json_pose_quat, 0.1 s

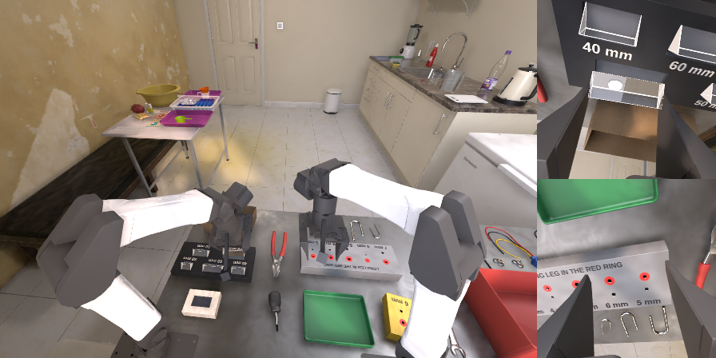R 273 -109 121, -6 -7 -100, -1 100 -7, 75. L 312 156 56, 35 -2 -94, 0 100 -2, 69. Camera -74 8 658, 78 7 -62, 9 -100 0
{"right": {"position": [0.273, -0.109, 0.121], "rotation": [0.030, 0.002, -0.999, 0.037], "gripper": 0.075}, "left": {"position": [0.312, 0.156, 0.056], "rotation": [0.180, -0.002, 0.984, -0.009], "gripper": 0.069}}

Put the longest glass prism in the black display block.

{"right": {"position": [0.273, -0.109, 0.120], "rotation": [0.031, 0.002, -0.999, 0.038]}, "left": {"position": [0.311, 0.156, 0.050], "rotation": [0.181, -0.002, 0.983, -0.009], "gripper": 0.067}}
